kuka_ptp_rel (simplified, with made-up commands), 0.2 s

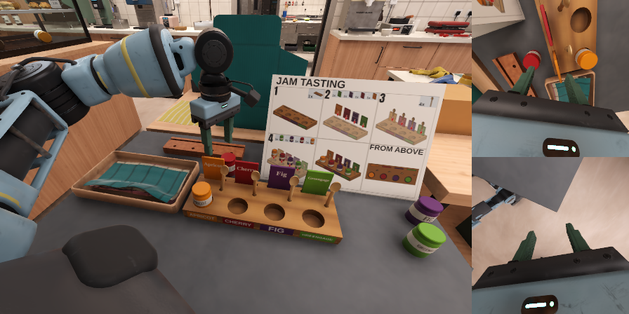R joints -9 104 68 133 113 -99 -9, 358 -330 165, 1 0 -100, 91 -41 1, 60. L joints 141 62 -91 103 101 -101 -48, 501 350 142, -1 0 -100, -100 0 1, 60. Torso joints 284. Base. Head 40 38. Camera 217 56 417, 60 51 -62, 64 -77 0

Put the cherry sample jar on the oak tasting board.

R: PTP_REL {A1 -0.21, A2 -0.09, A3 -0.15, A4 0.11, A5 -0.24, A6 0.17, A7 -0.02}
L: PTP_REL {A1 0.23, A2 -1.23, A3 -2.08, A4 -3.01, A5 -0.49, A6 1.47, A7 6.68}
SET_torso({t1 1.7})
